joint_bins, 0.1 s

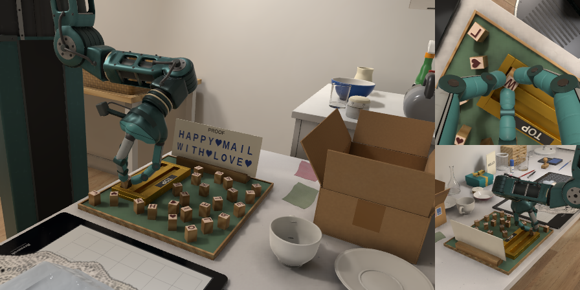R joints -22 -1 90 -53 -103 -97, 334 -21 55, -17 -28 -95, -30 93 -22, 14, tips 0 -11 150, 15 9 152, -15 9 152. Torso joints 753. Base. Camera 923 -443 399, -60 72 -35, 75 65 8

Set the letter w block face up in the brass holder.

128 120 138 130 133 136 0 128 128 128 128 128 128 128 128 128 128 128 128 128
